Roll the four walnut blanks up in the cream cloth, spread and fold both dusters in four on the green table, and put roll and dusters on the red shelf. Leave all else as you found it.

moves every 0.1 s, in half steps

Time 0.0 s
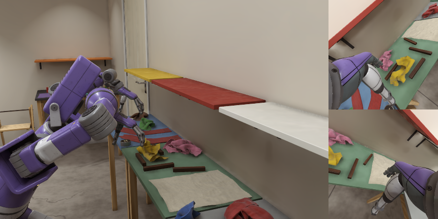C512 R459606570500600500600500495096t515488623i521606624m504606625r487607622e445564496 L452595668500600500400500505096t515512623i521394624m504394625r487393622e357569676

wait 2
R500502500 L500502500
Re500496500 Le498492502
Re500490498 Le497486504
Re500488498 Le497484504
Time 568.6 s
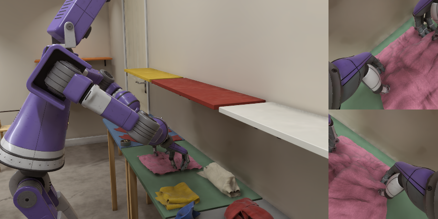C512 R512648601500600500596500528014t515534624i521562625m504564625r487557622e478577522 L493648647500600501402500478041t514482624i521425625m504425625r487428622e418553671

L486526501500500500500t502486498i500508499m500504499r500502500
L487526502t501489499i500507500m500504500r500503500
L484528501t501492499m500504500r500504500
L482528501500500502500t501494499i500506499m500504500
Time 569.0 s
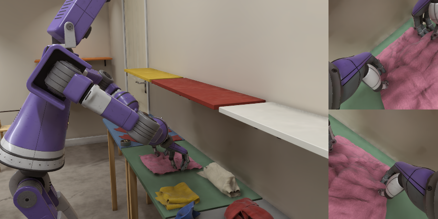C512 R512648601500600500596500528014t515534624i521562625m504564625r487557622e479577522 L492648647502600500402502478025t515470622i521430624m504430624r487431622e416554671

L480530500t501495499i500508499m500504500r500504500
L478530500t500496499
L480530500m500502500r500503500
L482530501t500498500i500505500m500502500r500502500
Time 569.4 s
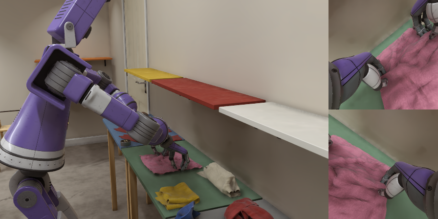C512 R512648601500600500596500528014t515534624i521562625m504564625r487557622e479577522 L491648646503600500402503478014t516463621i521435623m504434623r487435622e414555672

Lr500502500
hold
Lt500499501m500502501r500502500
Lt500500501
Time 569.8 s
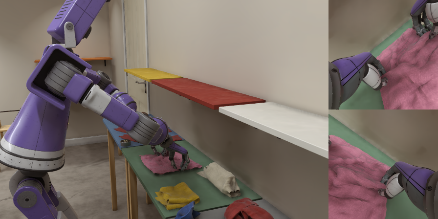C512 R512648601500600500596500528014t515534624i521562625m504564625r487557622e478577522 L490648646504600500402503478010t516462621i521438623m504436623r487437622e414555672

Lt499502501
Lt499504501i500501501r500502500
Lt499506502i500500501
Rt499500500i500499500m500499500
Rt500504499i500497499m500498500 Lt499501501i500501501m500500501
Rt501509497i500495498m500497499 Lt500500501i500502501
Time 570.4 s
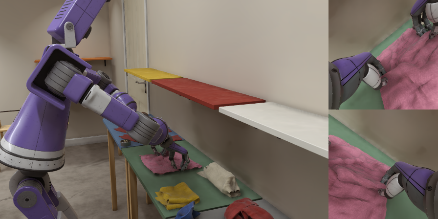C512 R512648601500600500596500528013t515534624i521561625m504563625r487557622e478577522 L490648646503600500402503478008t516462621i521439623m504438623r487440622e414555672

Rt501509497i500495498
Ri500496499m500498500 Lt500499500i500503500m500501500r500501500
L486530501501500504500m500501501r500502500
L487530502
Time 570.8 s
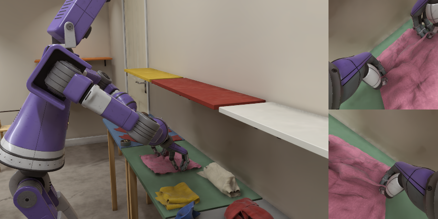C512 R512648601500600500596500528004t516540622i521558624m504560624r487557622e478578522 L490648646504600500402504478006t516461621i521441623m504439623r487441622e414555672

hold
L489528502
Rr500499500 Lt499499500
Rt500504499 L489528502i500502500
Lm500500501
Rm500499500
Lr500501500
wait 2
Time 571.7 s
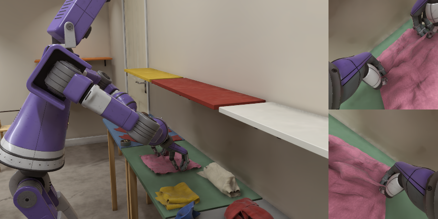C512 R512648601500600500596500528003t515541622i521558624m504560624r487556622e478578522 L490648646503600500402503478004t516461621i521442623m504441623r487443622e414555672

R500502500 L489526502m500500501
R500500500 L491524502e507502495
R500496500500498500500t500502500 L491520502
R500492502 L491514502499498504500
R500490502 L489510502
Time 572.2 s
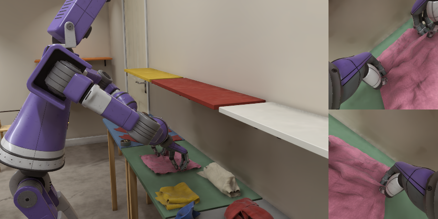C512 R512647601500600500596500529003t515541622i521557624m504560624r487556622e479577522 L490648646503600500402503478003t516460621i521443623m504441623r487443622e415554672

R498490500t501503499i500497500m500498500r500499500 L491506502
R496488499500498500500 L494500501r500501500
R496486497 L494492501500498502500
R494484497500498500500t500504499i499497499m500498499r500499500 L496486499m500501500
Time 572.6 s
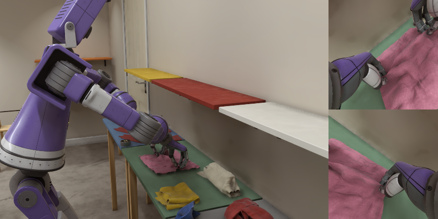C512 R512644601500600500595500530002t516541622i521557625m504559625r487556622e480576520 L489647647502600500403502477003t516460621i521443623m504441624r487444622e414553673

R493484497500498500500 L498482500500498500500
R490484498500496500500r500499500 L498482498
R490482498 L496482499i500501500
R491480496500498498500i500496499 L496480499500498502500
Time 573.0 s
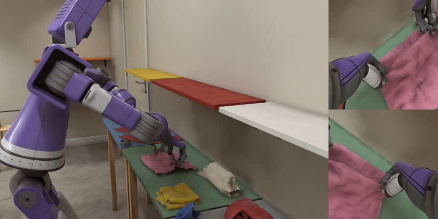C512 R510640600501600500595499532001t515542622i520557625m504559624r487555622e481575518 L489643646502600500403502476002t516460621i521443623m504442624r487444622e412551674

R491480496500498498500e508490489 L496480499
R493484497e508490491 L496484499t500499500
R494490499500498500500m500498500r500499500e505494495 L498490500
R496496499 Lr500501500
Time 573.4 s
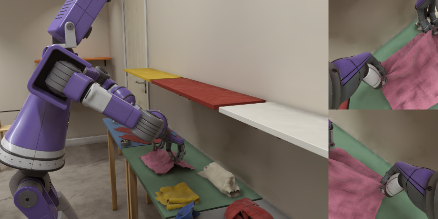C512 R508636600502600500594498533000t515542622i521556625m504558624r487554622e482573517 L488639646501600500403501475002t516460621i521444623m504442624r487444622e411549675

Rt501504499 Li500501500
L498502500t500499500
hold
Ri500496499r500499500 Lm500501500
hold
Lt500498500i500502500r500501500
R498504500t501505499m500498500
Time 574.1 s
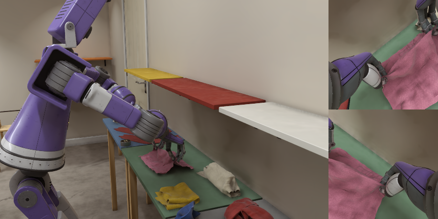C512 R508636600502600500594498534000t515542623i521556625m504557624r487553622e482573517 L488639646501600500403501475001t516460622i521444624m504443624r487445622e411549675

Lm500501500
Ri500495498 L500502500t500497499r500501500
Rt501505498r500499500 Li499503499m500502500
Rt501506498m500498499 Lr500501500
R500500500
hold
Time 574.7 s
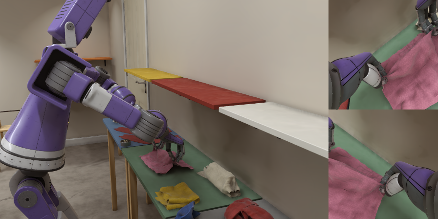C512 R508636600502600500594498534000t515542623i521556625m504556625r487552622e482574517 L488639646501600500403501475000t515460622i520444624m504444624r487447622e411549675

R500496500 L498496500
R498490500 L498490500
R496482501500498500500 L500478502
R494474501500496502500 L500468502e497478506
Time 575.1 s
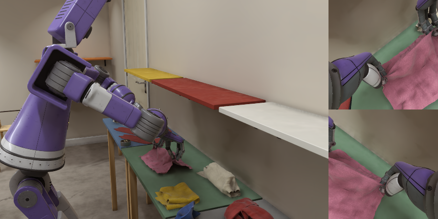C512 R507633600502600500594498534000t515542623i521556625m504556625r487552622e482573516 L488636647501600500403501475000t515460622i520444624m504444624r487447622e410548675

R494470501 L500460502e495472507
R492468500500496502500 L498462502
R492468500 L498462502502500502500
R492466500500496502500 L498462502
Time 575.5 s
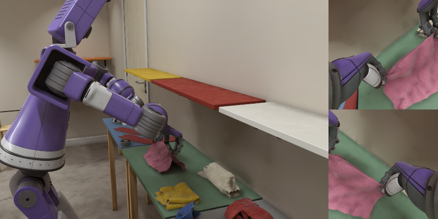C512 R506626600500600500593500537000t515542623i521556625m504556625r487552622e484570515 L488627647500600501403501475000t515460622i520444624m504444624r487447622e409543677

R490466500 L498460502500500502500
R488466500500496502500 L494462501
R486464501500496502500e511480498 L492460500500500502500
R484462499500496502500 L488460500500502502500
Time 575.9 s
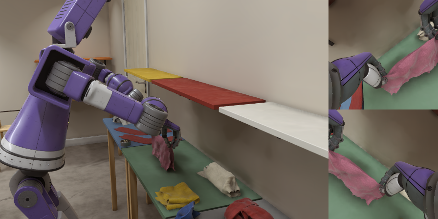C512 R503620600499600500592501539000t515542623i521556625m504556625r487552622e486567514 L486620647500600500403500475000t515460622i520444624m504444624r487447622e406538678

R482464499497496504500 L486462499499504504500
R478466498497496506500 L484464499497504504500
R474468497499494506500 L478466496497502506500
R469474494499494506500 L470474496499502508500
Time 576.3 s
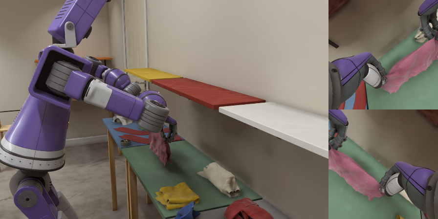C512 R498612599496600499590504543000t515542623i521556625m504556625r487552622e487564514 L482612646496600499403496477000t515460622i520444624m504444624r487447622e401535680

R463480491497496507500 L465480493499502508500e475486505
R457486490496496509500 L457488490496504509500e473486505
R451492489496496511500 L452492487496504509500e471490505
R448496486496496511500 L450496486496502511500
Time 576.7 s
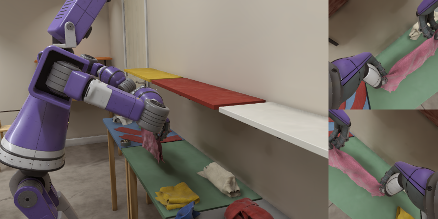C512 R488609597489599496588511545000t515542623i521556625m504556625r487552622e487564513 L472609644490599497403489480000t515460622i520444624m504444624r487447622e395532681

R448498486498498512500 L447498488496502511500
R449498488498498512500e498502498 L449498488496502511500
R451500489496496511500 L452502487495502513500
R453502489496496511500 L456502488496502511500
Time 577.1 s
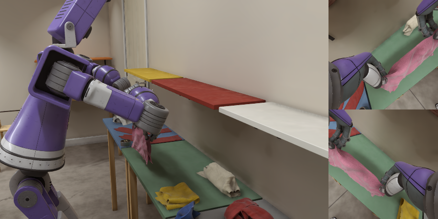C512 R477609594481598494586519547000t515542623i521556625m504556625r487552622e487565513 L461609641481598494404481482000t515460622i520444624m504444624r487447622e389532681

R455504489498496512500 L455504489496502511500
R459504490498496512500 L457504490496502511500
R461506491496496511500 L459506490496502511500
R461506491496496511500 L461508491496502511500
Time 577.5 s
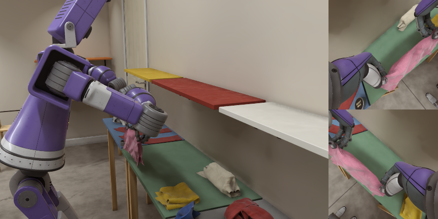C512 R468610592474596491583527549000t515542623i521556625m504556625r487552622e486567513 L452610639474596491405473484000t515460622i520444624m504444624r487447622e383533681

R461508491498496512500 L463508493496502509500
R463508491498498510500 L463508491496504509500
R467506492499498508500 L467506492496502509500
R474504495499498508500e498502502 L475504493497502507500
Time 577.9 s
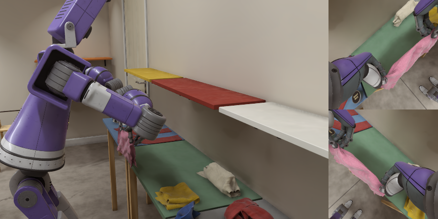C512 R460611590468594489580533550000t515542623i521556625m504556624r487552622e484570513 L444611637467594489407466486000t515460622i520444624m504444624r487447622e379533681

R484504497499498506500 L485502495
R494502499 L494502499500500502500
hold
R500500500
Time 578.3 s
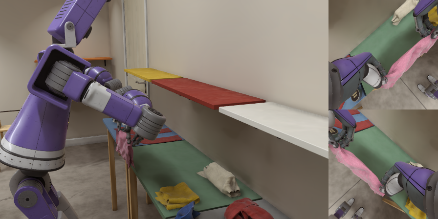C512 R459611590466593489579535550000t515542623i521556625m504556624r487552622e484570513 L443612637466593489407465487000t515460622i520444624m504444624r487447622e378533681

hold
hold
hold
R500498500 L502498500
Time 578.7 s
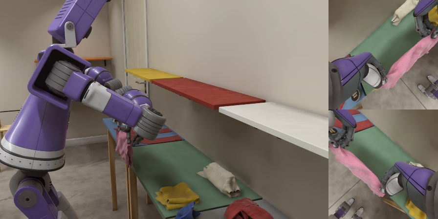C512 R459611590466593489579535550000t515542623i521556625m504556624r487552622e484570513 L443611637466593489407465487000t515460622i520444624m504444624r487447622e378533681

hold
hold
hold
hold
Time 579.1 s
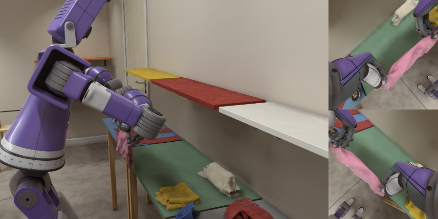C512 R459611590466593489579535550000t515542623i521556625m504556624r487552622e484570513 L443611637466593489407465487000t515460622i520444624m504444624r487447622e378533681

hold
hold
hold
hold
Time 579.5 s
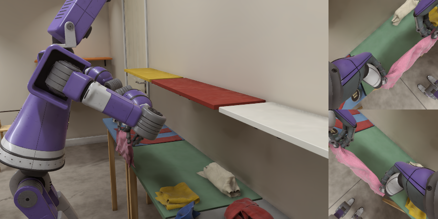C512 R459611590466593489579535550000t515542623i521556625m504556624r487552622e484570513 L443611637466593489407465487000t515460622i520444624m504444624r487447622e378533681

hold
hold
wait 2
R500508500 L498508500
R500516500 L498516500
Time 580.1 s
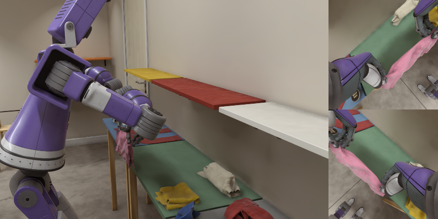C512 R459612590466593489579535550000t515542623i521556625m504556624r487552622e484570513 L443612637466593489407465487000t515460622i520444624m504444624r487447622e378533681

R498526500 L498526500
R498532498 L498532500
R498536498 L496536499
R498538498 L498538500
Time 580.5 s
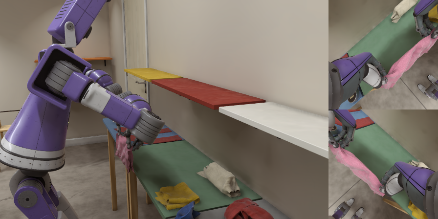C512 R459618589466593489579535550000t515542623i521556625m504556624r487552622e482573512 L443618637466593489407465487000t515460622i520444624m504444624r487447622e380535681

R498538500 L498538500
R500536500500502498500 L500536500500500498500
R502536500 L502536500
R502536500500502498500e494508499 L502536500502498498500
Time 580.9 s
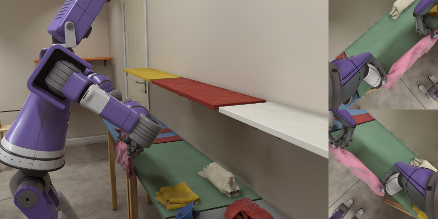C512 R459626589467594489580534550000t515542623i521556625m504556624r487552622e480576511 L443626637467594489407465487000t515460622i520444624m504444624r487447622e384537681

R506534501498504498500 L506534501
R509530504499504496500 L509530504503498496500
R515528505501504496500 L515526507501498496500
R521524506501502496500 L521524508501496494500
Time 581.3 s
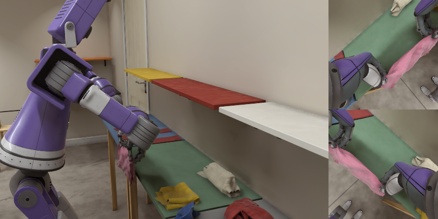C512 R461633590469594489582533547000t515542623i521556625m504556624r487552622e479578511 L445633637468594490407467485000t515460622i520444624m504444624r487447622e388540681

R525522507501502494500 L525522507503498494500
R527518509501502494500 L529518510503498494500
R531516510501502494500 L531516510503498494500
R533514510503502493500 L533514510503498493500
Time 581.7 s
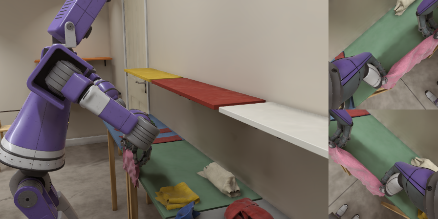C512 R467637592472595490584529546000t515542623i521556625m504556624r487552622e478579511 L451637639472596491406471482000t515460622i520444624m504444624r487447622e392542680

R534514513503504493500 L535514511501498492500
R535514511501504492500 L536514513501498492500
R538512513502502490500e504494509 L538512513503500493500
R540512514502502490500e506492509 L538512513504500491500
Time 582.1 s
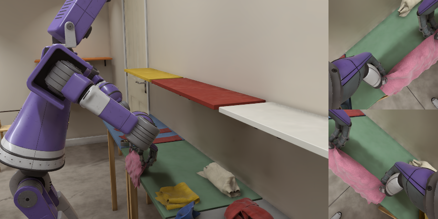C512 R473639594477597492586524545000t515542623i521556625m504556624r487552622e479578513 L457640642477597492405476481000t515460622i520444624m504444624r487447622e397544679

R540510514504502491500 L540510514504498491500
R541510512504502491500 L540510514504498491500
R540508514504502491500 L540508514504498491500e523506494
R540508514502502490500 L538508513504498491500
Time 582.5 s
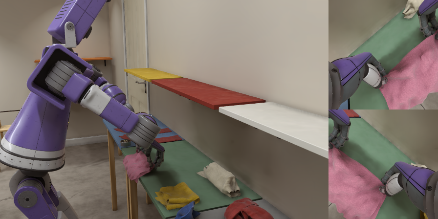C512 R483642597484599495588517544000t515542623i521556625m504556624r487552622e479578514 L467642645484599495404483479000t515460622i520444624m504444624r487447622e401546678

R540508514502502490500 L540508514504498491500
R540508514503502493500 L540508514503498493500
R539508511503502493500 L540508514501498492500
R539506511503502493500 L538506513501500492500
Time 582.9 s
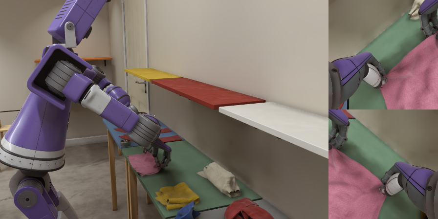C512 R492644600490599497590511543000t515542623i521556625m504556625r487552622e479578517 L476644648490599497403489478000t515460622i520444624m504444624r487447622e406548677

R536506513501504492500e503494515 L537506511503500493500
R536506513501504492500 L536504513503498493500
R535506511501502492500 L535504511501498492500
R533504510503502493500 L533506510501498492500
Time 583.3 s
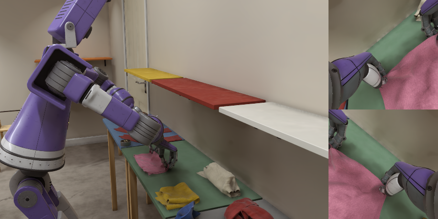C512 R500645603495600498591506541000t515542623i521556625m504556625r487552622e479577520 L484645651495600498403495477000t515460622i520444624m504444624r487447622e409550675

R529504510503502494500 L529506510503498494500
R525506509501502496500 L525504509503498496500e520502492
R523506506501504496500 L523504508503498496500
R521504508501504496500 L523504506501498496500
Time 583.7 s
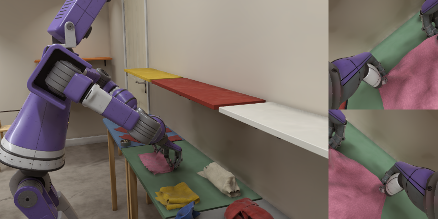C512 R506646605498600499592502540000t515542623i521556625m504556625r487552622e479577522 L490646653498600500403498476000t515460622i520444624m504444624r487447622e413551673

R515504505501502496500 L515506505501498496500
R511502504 L511504504
R508502501502502498500 L506502501
hold
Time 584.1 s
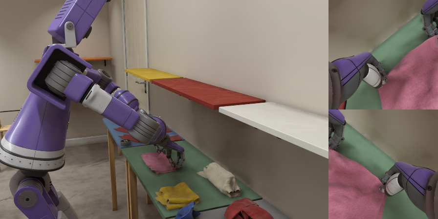C512 R508647606500600500592500538000t515542623i521556625m504556625r487552622e478577524 L492647653500600500403500475000t515460622i520444624m504444624r487447622e414553672

R500500500500500500500
L500500502
hold
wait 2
Rt500502499i499497499m500501500r500502500 Lt501500500i501500500m500498500r500497501
